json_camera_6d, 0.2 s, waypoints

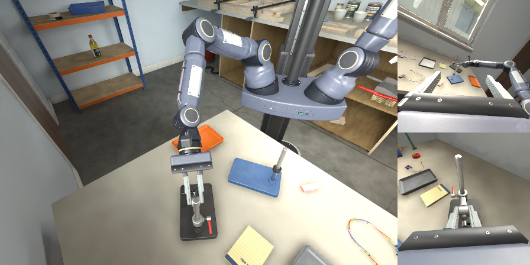R -9 178 510, 12 97 -22, -99 10 -7, 22. L 580 -156 513, -92 33 -21, -39 -84 37, 110. Camera 550, -3 -73 -68
{"right": {"position": [-0.009, 0.178, 0.510], "rotation": [0.044, -0.223, -0.974, -0.992, 0.104, -0.068], "gripper": 0.022}, "left": {"position": [0.580, -0.156, 0.513], "rotation": [0.055, -0.422, -0.905, -0.388, -0.844, 0.370], "gripper": 0.110}}

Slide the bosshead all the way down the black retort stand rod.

{"right": {"position": [-0.009, 0.178, 0.510], "rotation": [0.043, -0.215, -0.976, -0.993, 0.102, -0.066], "gripper": 0.062}, "left": {"position": [0.580, -0.156, 0.513], "rotation": [0.055, -0.422, -0.905, -0.388, -0.844, 0.370], "gripper": 0.110}}
